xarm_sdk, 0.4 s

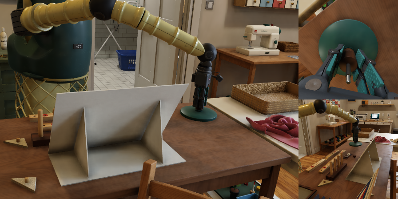R 878 202 59, 0 0 -100, 34 -94 0, 31. Camera 1692 -1020 567, -64 69 -33, 71 70 8
arm.set_servo_cartesian([878.0, 202.3, 59.3, 180.0, -0.2, 20.1])
arm.set_gripper_position(235)

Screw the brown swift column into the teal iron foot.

arm.set_servo_cartesian([878.2, 202.2, 58.1, 180.0, -0.1, -19.7])
arm.set_gripper_position(161)
